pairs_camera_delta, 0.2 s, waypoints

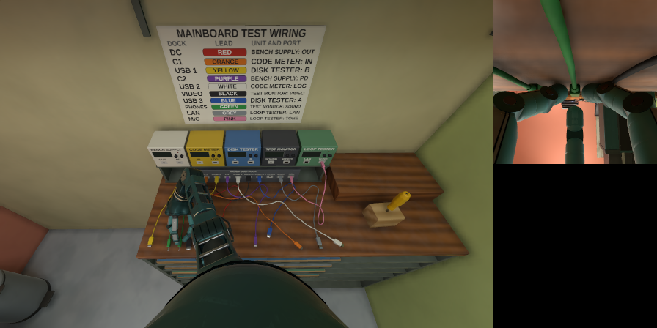R -251 282 732, 2 100 -3, 88 -4 -48, 19, tips 0 -18 153, 15 9 153, -15 9 153. Base. Head 0 50. Camera 763, 0 -64 -77

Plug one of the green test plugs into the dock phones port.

position x=+1 y=+6 z=-1 grip=-10 thumb thumb_x=+0 thumb_y=+5 thumb_z=+0 index index_x=-4 index_y=-3 index_z=+0 middle middle_x=+5 middle_y=-3 middle_z=+0 | base forward=+0 left=+0 turn_left=+0.0 | head pan=-0.2 tilt=-0.8
